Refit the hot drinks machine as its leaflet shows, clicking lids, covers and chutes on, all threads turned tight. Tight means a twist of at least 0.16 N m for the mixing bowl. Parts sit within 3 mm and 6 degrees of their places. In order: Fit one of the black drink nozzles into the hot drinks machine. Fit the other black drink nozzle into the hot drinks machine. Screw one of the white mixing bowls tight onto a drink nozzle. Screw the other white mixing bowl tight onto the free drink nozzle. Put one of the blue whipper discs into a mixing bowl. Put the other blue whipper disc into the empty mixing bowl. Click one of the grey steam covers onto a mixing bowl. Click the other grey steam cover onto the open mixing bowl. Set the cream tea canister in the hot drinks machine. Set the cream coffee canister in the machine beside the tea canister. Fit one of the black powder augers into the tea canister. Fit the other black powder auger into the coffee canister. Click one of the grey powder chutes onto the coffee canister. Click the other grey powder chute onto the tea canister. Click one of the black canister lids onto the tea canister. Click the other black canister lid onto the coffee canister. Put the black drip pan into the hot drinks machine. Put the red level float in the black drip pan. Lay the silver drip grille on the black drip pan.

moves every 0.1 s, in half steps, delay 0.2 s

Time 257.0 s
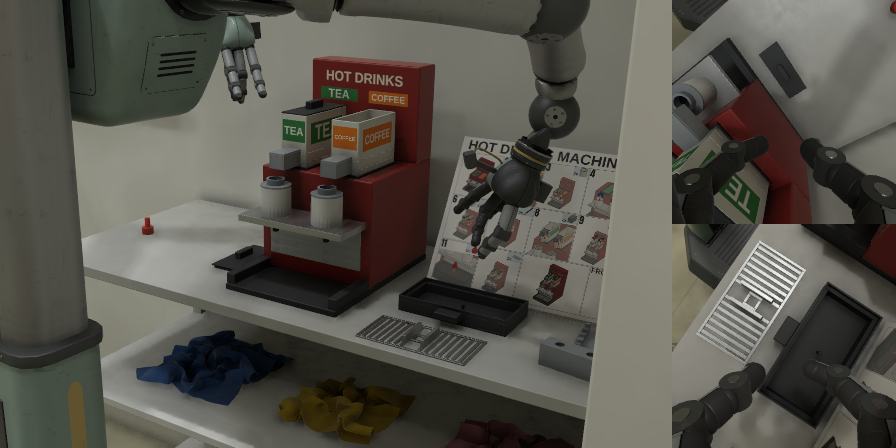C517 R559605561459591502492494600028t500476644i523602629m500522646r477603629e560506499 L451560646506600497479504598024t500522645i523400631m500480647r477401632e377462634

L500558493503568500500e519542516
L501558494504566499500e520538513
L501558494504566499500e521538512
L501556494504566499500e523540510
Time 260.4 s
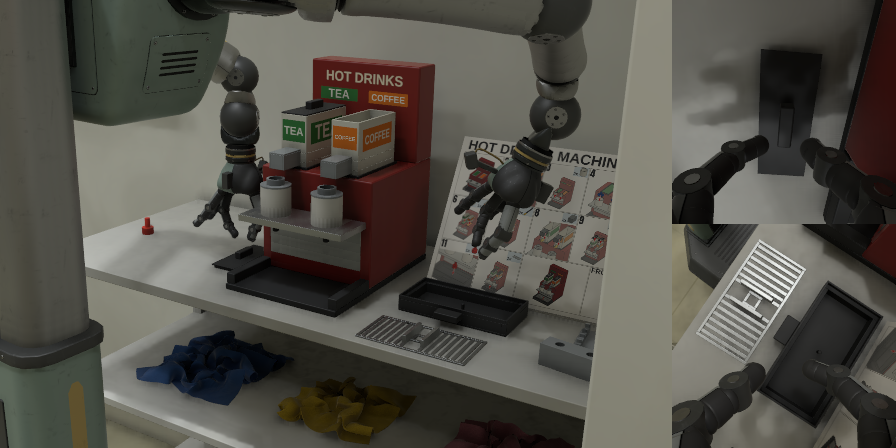C517 R559605561459591502492494600028t500476644i523602629m500522646r477603629e560506498 L453628642500600500585500448024t500522645i523397629m500480647r477401632e397508639

L500526500t500495500m500505500
L497508500500500500500t500495500m500505500
L497502500t500495500m500505500
Lt500495500m500506500
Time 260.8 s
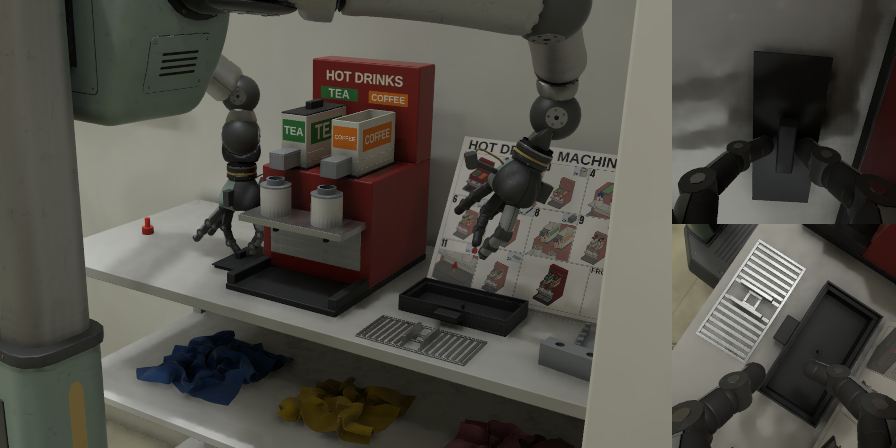C517 R559605561459591502492494600028t500476644i523602629m500522646r477603629e560505498 L454635642500600500585500448016t500518645i523397629m500484647r477398629e399511638

Lt500499500m500502500
Lt500491496i500502502m500514493r500502502
Lt500482491i500506505m500528485r500505504
Lt500474486m500537476r500506505
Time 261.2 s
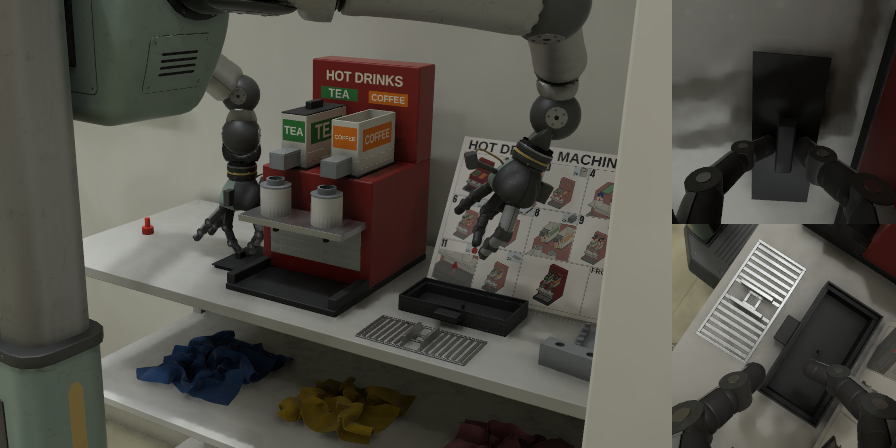C517 R559605561459591502492494599028t500476644i523602629m500522646r477603629e560506499 L454635642500600500585500448011t500516646i523398629m500487647r477397629e399511638

L496498498i500506505r500506505
L496474498i500506505r500506505
L498444501500496500500i500506505r500506505
L496416505500484500500i500507505r500507505
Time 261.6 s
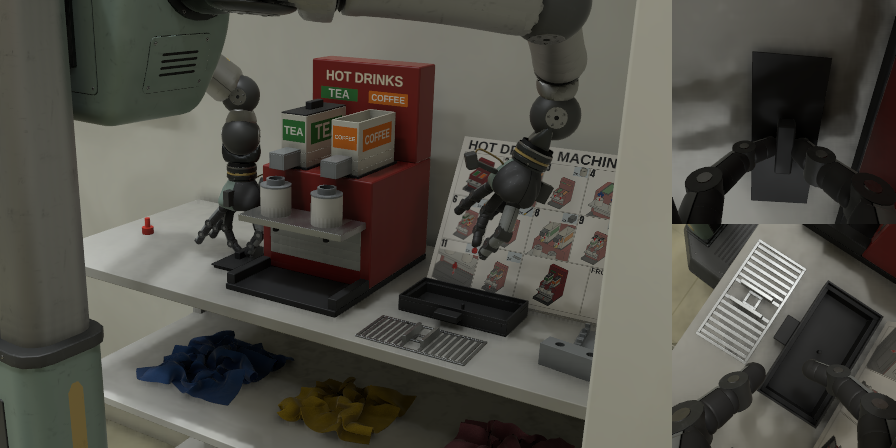C517 R559605561459591502492494600028t500476644i523602629m500522646r477603629e560506499 L453634642499600500585500448007t500514644i523403634m500489646r477403634e399512638

L492400506500472500500
L492386509500462500500
L491378512498456501500i500503502r500503502
L490376513498456501500i500504502r500503502
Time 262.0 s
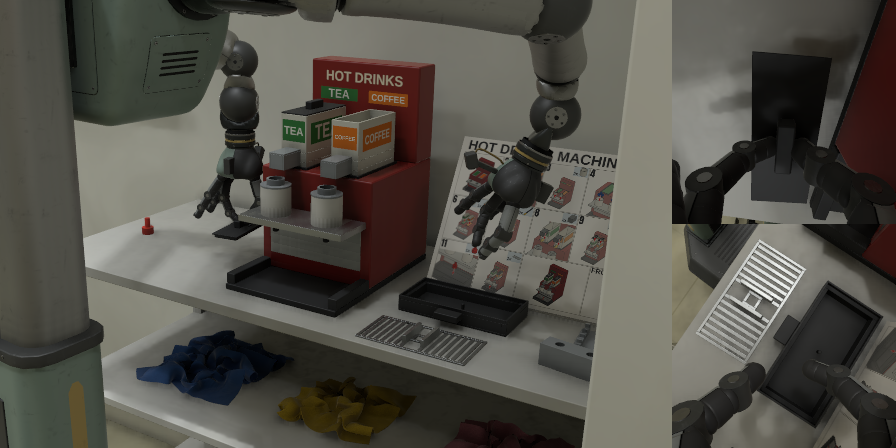C517 R559605561459591502492494600028t500476644i523602629m500522646r477603629e560505498 L453612643500600500594500466007t500514644i523411640m500489646r477411640e390499641

L488378511500456500500e470440500
L490378510500454500500e479436496
L491376512498454501500i500503502e489414488
L493376510498454501500i500504502e494406482
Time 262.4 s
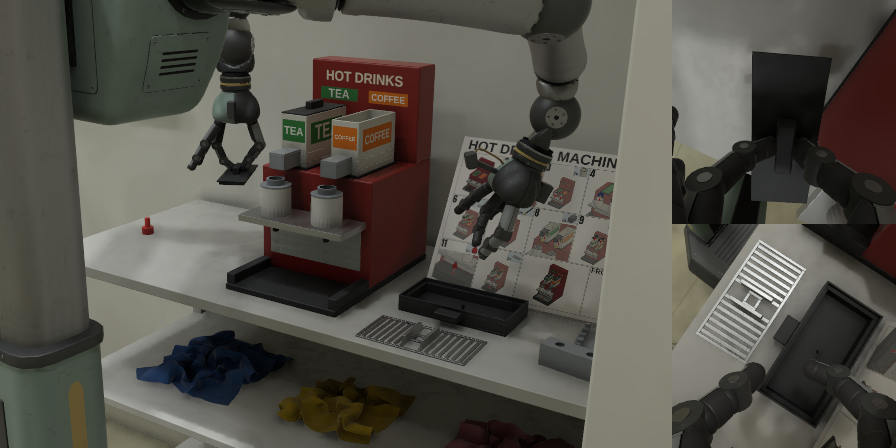C517 R559605561459591502492494600028t500476644i523602629m500522646r477603629e560505499 L451589646500600501600500495007t500514644i523415642m500489646r477413641e384489641

L496376508500452500500e495408476
L506390501498446501500e508420474
L520404497498440501500e527430472
L538432487500438500500i500502501e545444473
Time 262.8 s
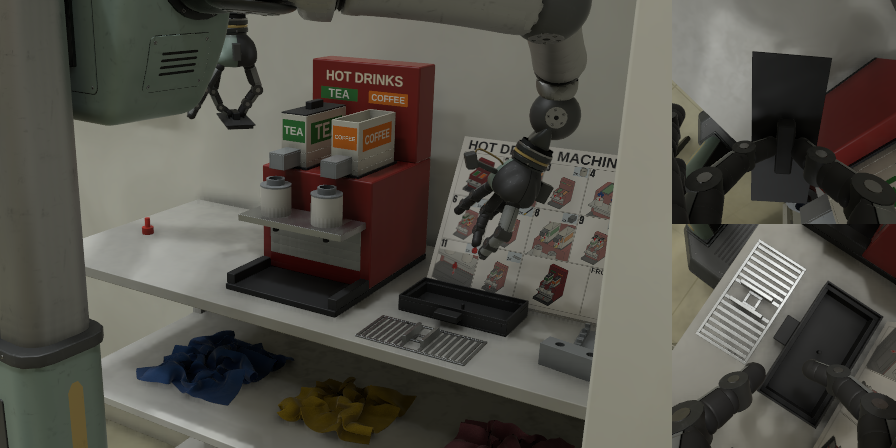C517 R559605561459591502492494600028t500476644i523602629m500522646r477603629e560505499 L450562648500600500595500531007t500514644i523419644m500489646r477414642e380470638

L552456479500436500500e554464479
L560474473500436500500e563488487
L563484470500436500500e568490484
L564490469500434500500e571492481
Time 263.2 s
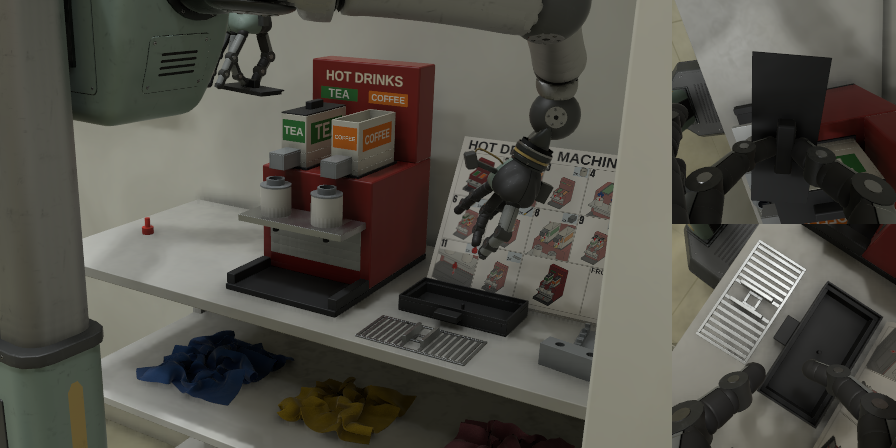C517 R559605561459591502492494600028t500476644i523602629m500522646r477603629e560506499 L460549645500600500570500571007t500514644i523420645m500489646r477414642e387457632

L563490467500434500500e570494480
L562492469500436500500e568496477
L563492470499438498500e568504477
L563496470499436498500e568508477
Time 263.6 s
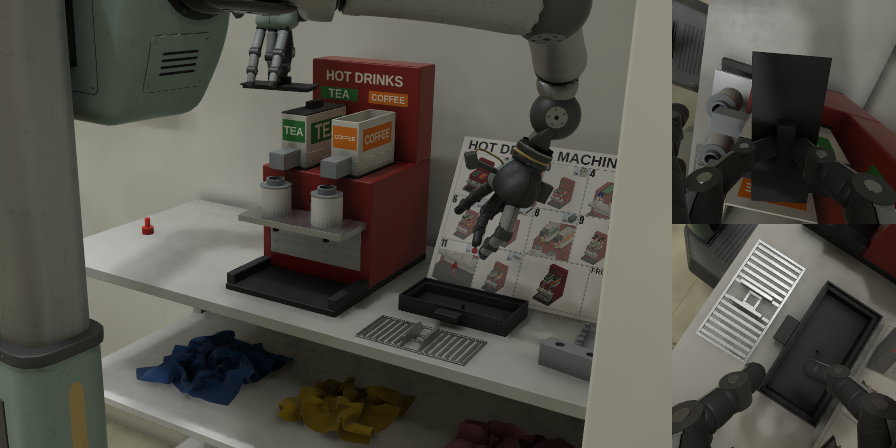C517 R559605561459591502492494600028t500476644i523602629m500522646r477603629e560505499 L476546638499600500522500598007t500514644i523421645m500489646r477414642e404455627

L564502469500434500500e568506471
L563506470500436500500e570516473
L563508470500436500500e568522471
L563510470502436499500e568518464
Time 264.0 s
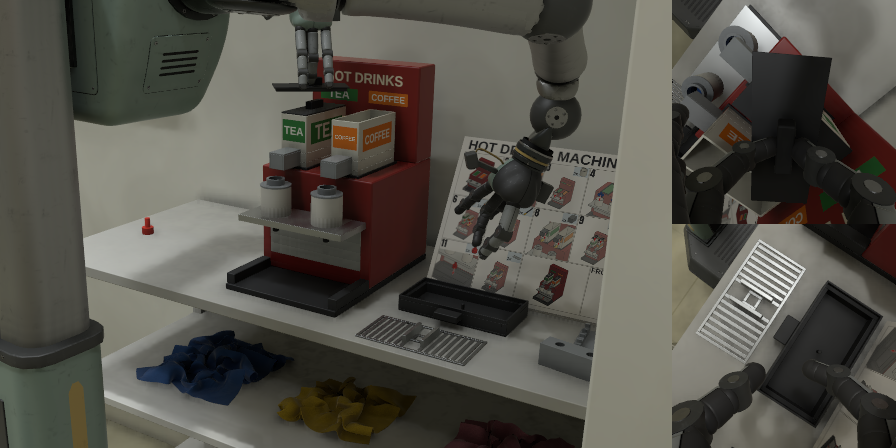C517 R559605561459591502492494599028t500476644i523602629m500522646r477603629e560505498 L489547632499600500479500598007t500514644i523421645m500489646r477414642e415455623

L563510470502436499500e568522461
L563508470502436499500e569522455
L560510470499438498500e568526454
L544518479499452498500
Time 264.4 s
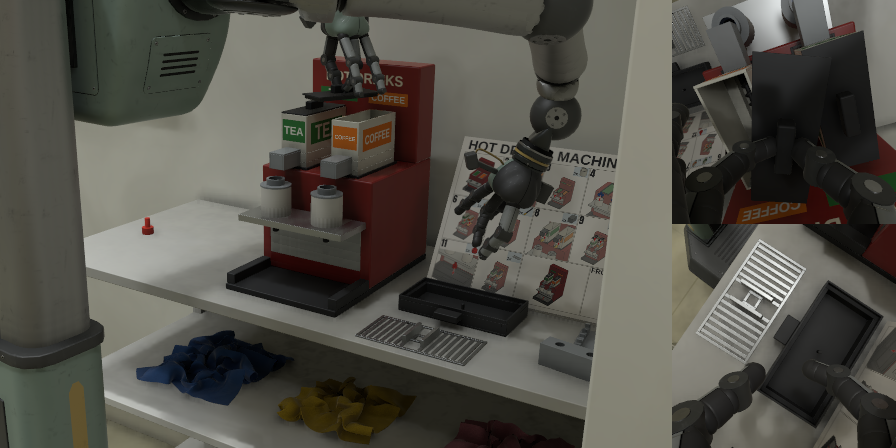C517 R559605561459591502492494600028t500476644i523602629m500522646r477603629e560505498 L506549625499600500432499573007t500514644i523421645m500489646r477414642e433460613

L526524488500470500500
L509518496502486499500
hold
L493498498
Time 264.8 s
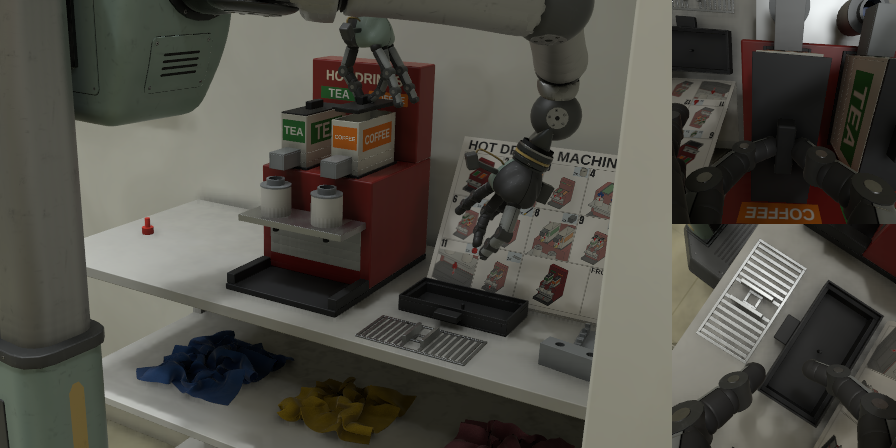C517 R560605561459591502492494600028t500476644i523602629m500522646r477603629e560505498 L514554622499600500415499553007t500514644i523421645m500489646r477414642e441465609

hold
hold
hold
L493502500484500492500
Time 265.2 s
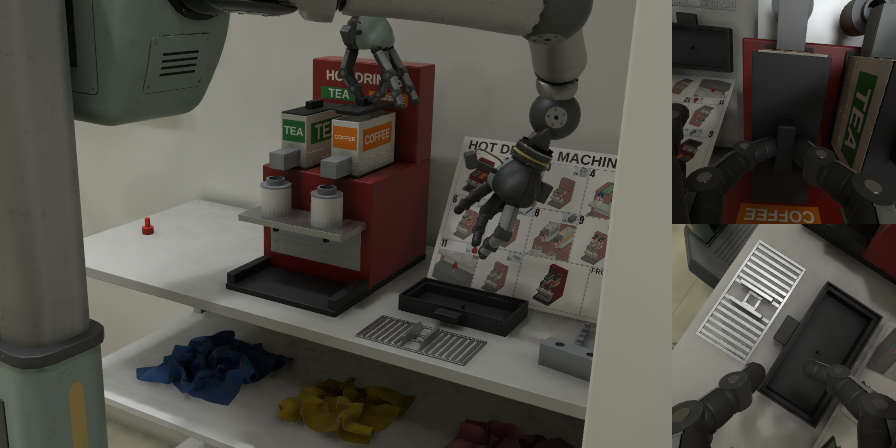C517 R559605561459591502492494599028t500476644i523602629m500522646r477603629e560505498 L513554622500600500415500553007t500514644i523421645m500489646r477414642e440465609

L487506500471500484500
L485508504477500490500
L491510502
L499504498
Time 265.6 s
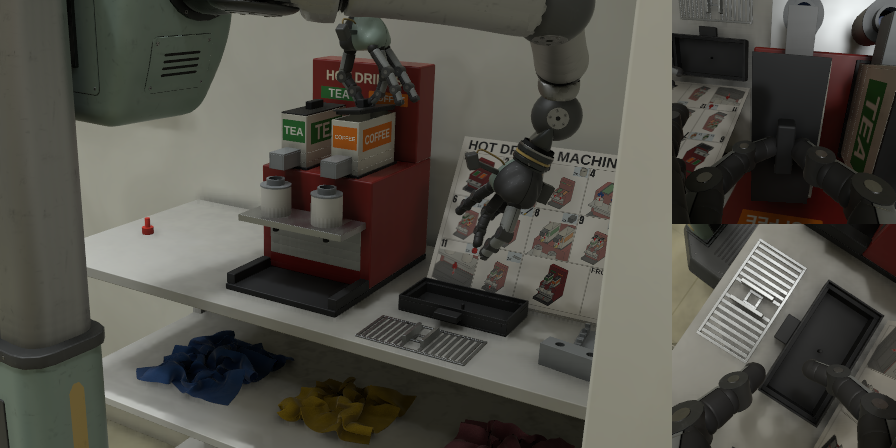C517 R559605561459591502492494600028t500476644i523602629m500522646r477603629e560505498 L512555622506599486416513552007t500514644i523421645m500489646r477414642e434468617

L500500500
L498498507
L496500511503500500500
L496504505510500507500
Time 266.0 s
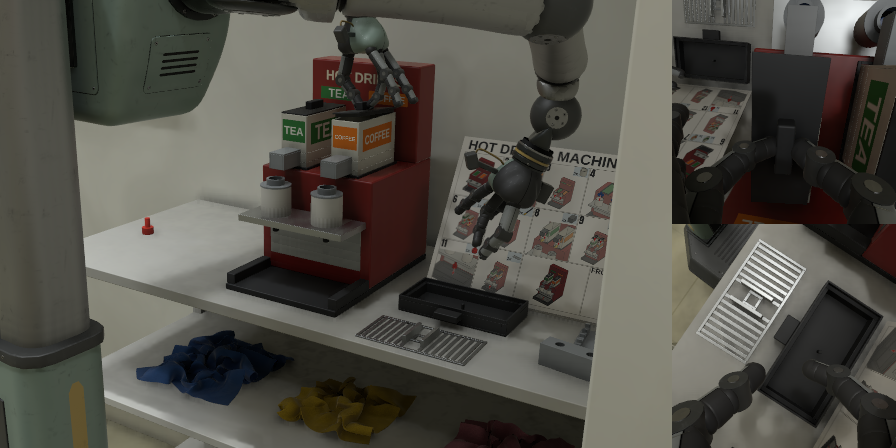C517 R560605560459591503492494599028t500476644i523602629m500522646r477603629e560505498 L513556623506599486416512552007t500514644i523421645m500489646r477414642e435469616

L497508500517500512500
L500510493516500511500
L500512493509500506500
L498516497504500502500
